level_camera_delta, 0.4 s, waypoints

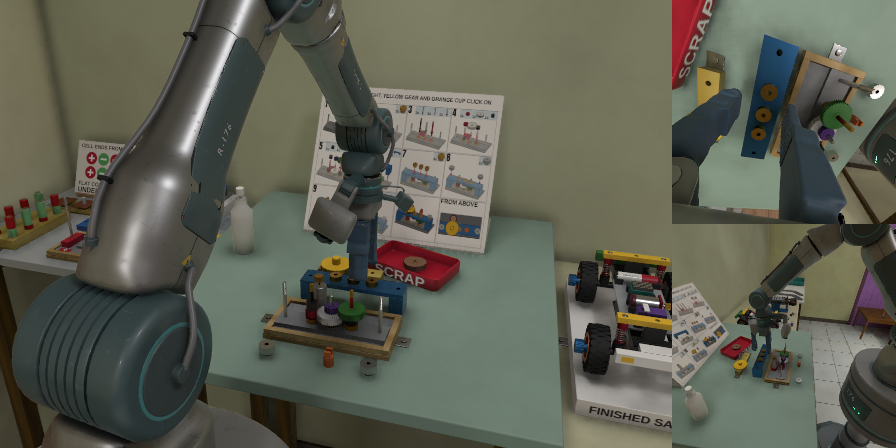R 40 498 920, -2 100 -9, -29 -9 -95, 52. Base. Camera 579, 0 40 91, 100 0 0

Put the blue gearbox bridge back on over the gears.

R502530502500501500500 B500500500
